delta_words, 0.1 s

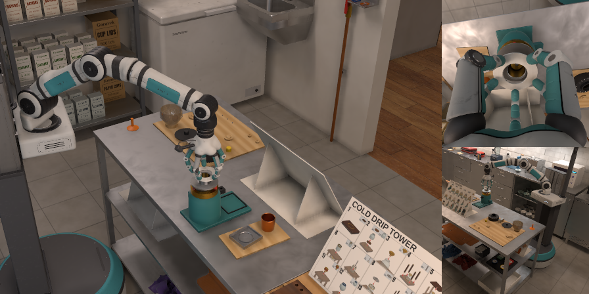R -43 1150 1635, 0 100 0, 47 0 88, 70, tips 0 -42 146, 42 -14 146, 26 36 146, -26 35 146, -42 -14 146. Base. Camera 2146, 1 54 84, 100 -1 0

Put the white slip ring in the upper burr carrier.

R down 2 close 15t500505499i490504498m494492498r506492498l509503498
